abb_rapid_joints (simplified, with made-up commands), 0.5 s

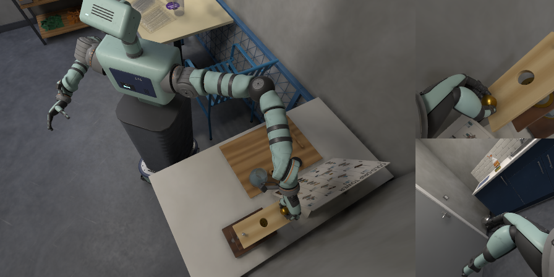R joints -46 36 17 139 68 -17 81, 297 -334 197, 67 73 -10, 69 -67 -27, 81, tips 13 -10 103, 18 89 104, 3 90 105. L joints -2 113 -14 71 112 -56 53, 389 725 300, -1 0 -100, -63 -78 1, 17, tips 13 -25 104, 20 -55 105, 4 -54 105. Torso joints 291. Base. Camera 628 492 1115, -46 -13 -88, -31 95 3
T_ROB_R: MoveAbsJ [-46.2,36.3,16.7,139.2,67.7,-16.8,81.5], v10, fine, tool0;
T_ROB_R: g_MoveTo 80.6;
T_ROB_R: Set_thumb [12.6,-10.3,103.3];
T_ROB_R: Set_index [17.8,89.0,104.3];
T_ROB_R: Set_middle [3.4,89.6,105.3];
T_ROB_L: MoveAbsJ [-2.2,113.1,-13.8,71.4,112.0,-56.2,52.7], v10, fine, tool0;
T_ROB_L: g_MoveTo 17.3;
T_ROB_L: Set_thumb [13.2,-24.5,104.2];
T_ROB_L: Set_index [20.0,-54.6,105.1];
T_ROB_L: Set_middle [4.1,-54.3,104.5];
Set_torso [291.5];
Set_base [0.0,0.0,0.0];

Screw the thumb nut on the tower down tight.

T_ROB_R: MoveAbsJ [-46.1,36.3,16.7,139.1,67.7,-16.8,81.5], v10, fine, tool0;
T_ROB_L: MoveAbsJ [6.5,110.2,-23.1,61.5,142.7,-54.0,-3.0], v80, fine, tool0;
T_ROB_L: g_MoveTo 2.0;
T_ROB_L: Set_thumb [15.0,-51.2,93.2];
T_ROB_L: Set_index [17.8,-39.9,99.6];
T_ROB_L: Set_middle [4.9,-42.6,99.4];
Set_base [0.1,-0.1,0.0];
